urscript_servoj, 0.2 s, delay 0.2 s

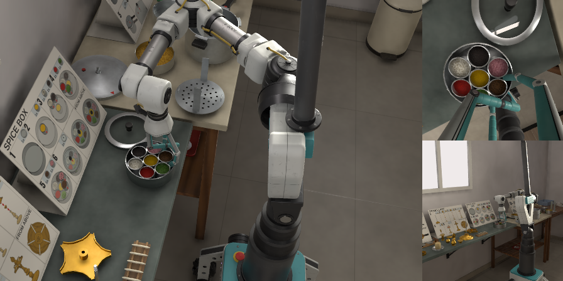R joints 101 47 -98 122 -88 87 48, 388 -122 44, -7 -3 -100, -89 -44 7, 70, tips 0 53 155, 31 17 199, -31 18 200. Torso joints 250. Camera 246 1029 1479, 0 -66 -76, -99 -9 8
servoj([1.7579, 0.8179, -1.7080, 2.1266, -1.5331, 1.5156, 0.8409])
rq_move(153)
set_thumb([0.000, 0.053, 0.155])
set_index([0.031, 0.017, 0.199])
set_middle([-0.031, 0.018, 0.200])
set_torso([0.250])

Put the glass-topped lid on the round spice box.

servoj([1.8196, 0.9041, -1.6508, 2.2149, -1.5443, 1.5126, 0.9703])
set_thumb([0.000, 0.054, 0.154])
set_middle([-0.031, 0.017, 0.199])
